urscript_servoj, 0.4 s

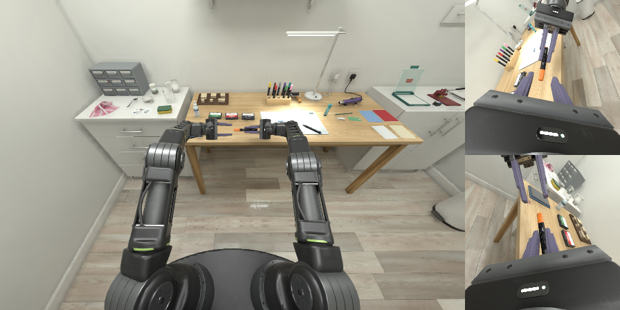R joints -3 72 -36 41 89 68 19, 802 -93 90, 46 80 -39, 64 0 77, 15. L joints -14 63 -33 60 89 60 13, 776 13 111, 46 -80 -39, -64 0 -76, 44. Torso joints 424. Camera 54 -1 682, 67 0 -74, -1 -100 0
servoj([-0.0447, 1.2526, -0.6304, 0.7092, 1.5448, 1.1918, 0.3275]) # right
rq_move(219) # right
servoj([-0.2464, 1.1008, -0.5796, 1.0390, 1.5578, 1.0487, 0.2215]) # left
rq_move(153) # left
set_torso([0.424])

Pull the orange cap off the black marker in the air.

servoj([-0.0475, 1.2480, -0.6300, 0.7163, 1.5448, 1.1914, 0.3255]) # right
rq_move(254) # right
servoj([-0.2453, 1.1142, -0.5751, 1.0221, 1.5606, 1.0415, 0.2232]) # left
